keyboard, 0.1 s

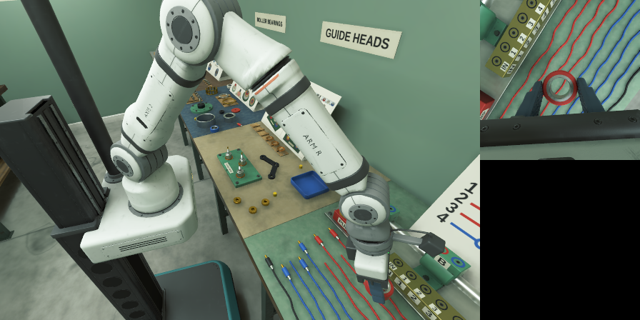R 254 504 237, 30 94 -17, -48 0 -88, 49. Base. Camera 637, -4 59 80, 100 6 0

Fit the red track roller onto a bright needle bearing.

> a9 w25 q1 x11
